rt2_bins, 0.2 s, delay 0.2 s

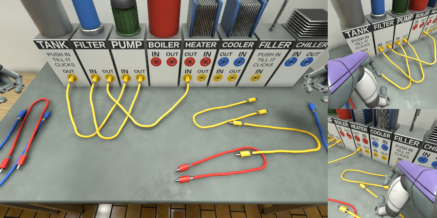R 422 -400 191, -26 42 -87, 96 17 -20, 16, tips 17 25 106, 17 69 108, 6 43 75, -10 40 66. L 420 398 192, -26 -42 -87, -96 17 20, 15, tips 17 -26 106, 17 -68 108, 6 -43 74, -10 -40 66. Base. Head 0 52. Camera 143 -1 500, 62 0 -79, 0 -100 0

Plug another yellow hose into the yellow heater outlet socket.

0 128 128 128 128 128 128 212 128 128 128 128 128 128 128 128 128 128 128 128 128 128 128 128 128 128 214 128 128 128 128 128 128 128 128 128 128 128 128 128 100 128 128 128
